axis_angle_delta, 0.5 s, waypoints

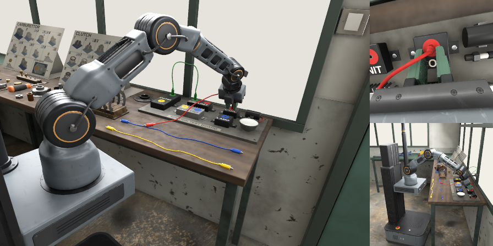R 701 -112 64, 48 11 -87, 22 -98 0, 18. Base. Camera -188 -544 425, 72 54 -43, 63 -78 7

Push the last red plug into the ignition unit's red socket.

position: -0.4 -0.1 1.8; rotation: 0.12 0.64 0.76 0.4; gripper: 2.8
base: 0.0 0.0 0.1
